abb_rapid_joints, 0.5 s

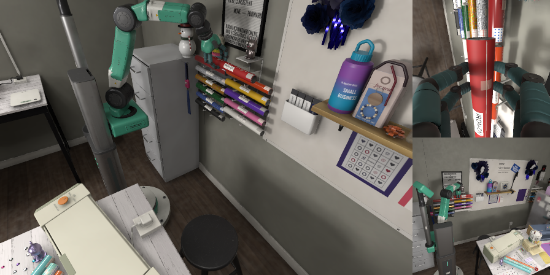R joints 41 12 81 21 65 -47, 501 -279 1172, 50 0 -87, 87 0 50, 31, tips 18 -23 146, 18 24 146, -18 24 146, -18 -23 146. Torso joints 710. Camera -195 -1173 1546, 46 66 -60, 82 -57 1
MoveAbsJ [41.3,12.3,81.2,21.1,64.7,-46.6], vmax, fine, tool0;
g_MoveTo 30.9;
Set_thumb [18.5,-22.6,145.6];
Set_index [18.4,24.3,146.1];
Set_middle [-18.4,24.1,146.1];
Set_ring [-18.4,-22.9,145.8];
Set_torso [710.4];

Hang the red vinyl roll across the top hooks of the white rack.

MoveAbsJ [38.6,16.3,75.3,20.1,65.3,-43.8], vmax, fine, tool0;
g_MoveTo 15.9;
Set_thumb [18.4,7.2,131.3];
Set_index [18.4,-19.2,122.4];
Set_middle [-18.4,-19.1,122.5];
Set_ring [-18.4,18.2,122.4];
